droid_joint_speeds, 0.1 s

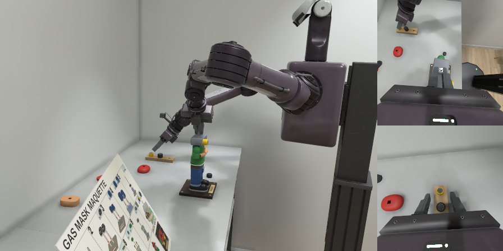R joints 85 16 -116 52 -29 -5 -62, 768 -109 67, 62 17 -77, 25 -97 0, 49. L joints 127 64 -123 127 -46 19 -96, 434 115 247, 15 -55 -82, -97 -26 -1, 9. Torso joints 713. Base. Camera -50 1183 536, 43 -87 -22, -89 -45 3

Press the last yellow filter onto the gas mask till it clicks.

[-0.33, -0.50, -0.04, -0.96, 0.14, 0.35, -0.15, 0.55, 0.00, 0.00, -0.01, -0.02, 0.00, 0.01, -0.01, 1.00, -0.001, 0.000, 0.000, 0.00]
